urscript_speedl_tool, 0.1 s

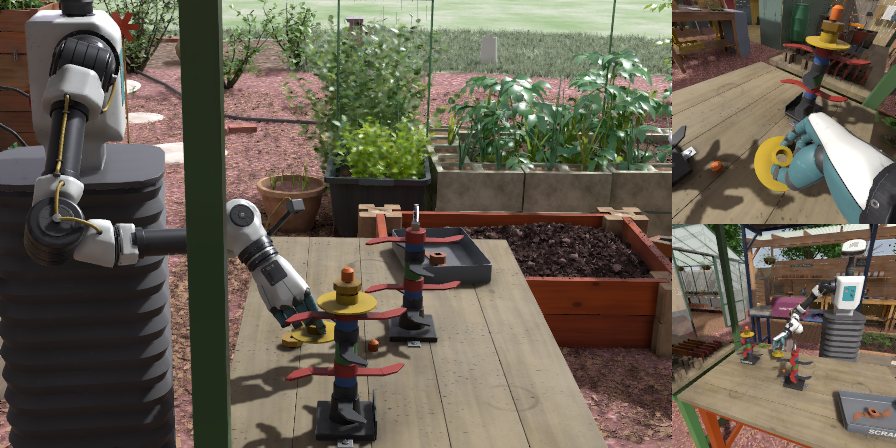R -25 704 1603, 47 86 17, 34 0 -94, 14, tips 15 26 124, 16 67 125, 6 43 68, -10 40 61, -21 40 55. Base. Camera 788, 0 31 95, 100 -1 0

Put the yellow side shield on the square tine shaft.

speedl(in_tool([0.204, -0.044, -0.085, 0.21, 0.00, -0.35]), a=5)
rq_move(255)
set_thumb([0.005, 0.020, -0.005])
set_index([0.007, -0.020, -0.009])
set_middle([0.000, 0.000, -0.010])
set_ring([0.000, 0.000, 0.000])
set_little([0.000, 0.000, 0.000])
set_base([0.000, 0.000, 0.00])
